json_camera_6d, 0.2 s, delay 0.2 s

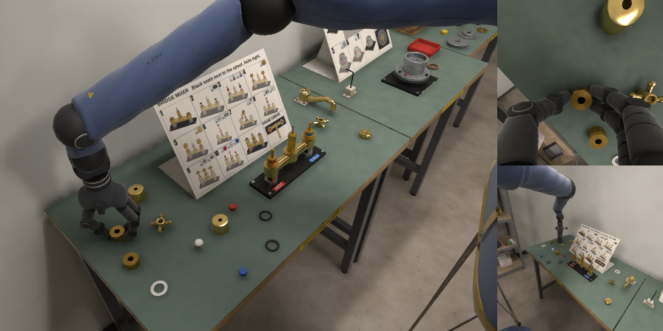R -343 168 1017, 0 73 68, 99 -10 11, 31, tips 0 -27 176, 15 26 177, -15 27 178. Camera 844, 0 -73 -69
{"arm": {"position": [-0.343, 0.168, 1.017], "rotation": [-0.147, -0.674, 0.724, 0.989, -0.099, 0.109], "gripper": 0.031, "thumb": [0.000, -0.027, 0.176], "index": [0.015, 0.026, 0.177], "middle": [-0.015, 0.027, 0.178]}}

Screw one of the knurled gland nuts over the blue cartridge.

{"arm": {"position": [-0.340, 0.155, 1.006], "rotation": [-0.146, -0.674, 0.724, 0.989, -0.099, 0.108], "gripper": 0.012, "thumb": [0.000, -0.012, 0.171], "index": [0.015, 0.015, 0.174], "middle": [-0.015, 0.013, 0.174]}}
